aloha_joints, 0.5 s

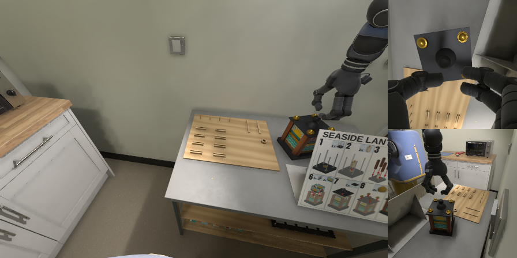R joints 140 33 -144 104 -60 33 -45, 766 -310 242, 0 0 -100, -97 -26 0, 28, tips 0 -26 158, 15 24 160, -15 25 160. Torso joints 589. Base. Camera 135 21 611, 70 24 -68, 32 -95 -1
[2.444, 0.581, -2.509, 1.816, -1.046, 0.583, -0.784, 0.18, 0.000, -0.026, 0.158, 0.015, 0.024, 0.160, -0.015, 0.025, 0.160, 0.589, 0.000, 0.000, 0.000]

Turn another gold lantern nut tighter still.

[2.485, 0.570, -2.565, 1.903, -0.965, 0.565, -1.735, 0.18, 0.000, -0.027, 0.158, 0.015, 0.024, 0.160, -0.015, 0.025, 0.160, 0.589, 0.000, 0.000, 0.000]
